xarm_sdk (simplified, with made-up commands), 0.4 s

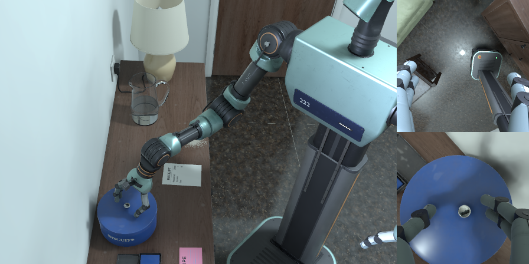R 577 -375 918, 43 -15 -89, 6 -98 19, 68, tips 0 -48 144, 12 33 146, -12 42 146. L 411 362 1285, 0 0 -100, 0 -100 0, 126, tips 0 75 145, 12 -74 147, -12 -74 147. Camera 1075 334 2149, -53 -45 -72, -69 72 6
right.set_servo_cartesian([577.5, -374.6, 917.6, 167.9, -24.4, 8.4])
right.set_gripper_position(459)
right.move_thumb(0.0, -47.9, 144.2)
right.move_index(11.5, 33.2, 146.4)
right.move_middle(-11.5, 41.5, 146.2)
left.set_servo_cartesian([410.8, 361.7, 1284.7, -180.0, 0.1, 0.0])
left.set_gripper_position(850)
left.move_thumb(0.0, 75.2, 145.4)
left.move_index(11.5, -74.1, 146.5)
left.move_middle(-11.5, -74.1, 146.5)

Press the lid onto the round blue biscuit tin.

right.set_servo_cartesian([550.4, -366.5, 979.2, 167.9, -24.4, 8.4])
right.set_gripper_position(411)
right.move_thumb(0.0, -40.4, 145.2)
right.move_index(11.5, 37.3, 146.3)
right.move_middle(-11.5, 38.4, 146.0)
left.set_servo_cartesian([411.3, 362.2, 1284.4, -180.0, 0.1, 0.0])
